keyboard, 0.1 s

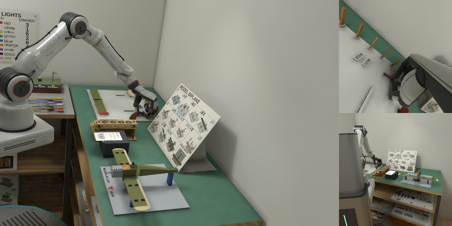R -12 788 1820, 10 99 -12, 96 -6 28, 6, tips 24 47 155, 25 87 157, 9 61 105, -14 57 94, -30 56 85. Base. Camera 793, 6 38 92, 99 -16 0

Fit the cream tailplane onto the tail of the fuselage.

> f1
